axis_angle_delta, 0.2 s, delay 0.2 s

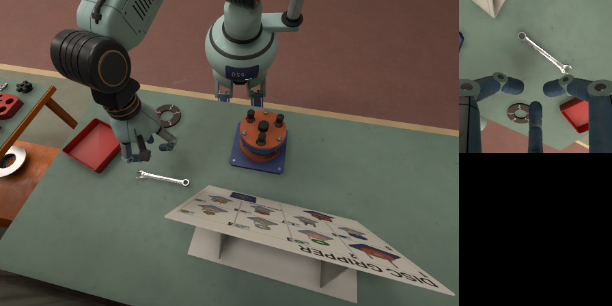R 544 -241 160, 0 1 -100, -9 -100 -1, 26, tips 0 -24 132, 17 10 132, -17 10 131. Base. Camera 806 -47 614, -48 -2 -88, 1 100 -2

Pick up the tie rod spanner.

position: 0.7 -2.4 -4.7; rotation: -0.01 0.01 1.00 17.3; gripper: 2.9; thumb: 0.0 0.2 0.0; index: 0.3 0.2 0.1; middle: -0.3 0.2 0.2
base: 0.0 0.0 0.0
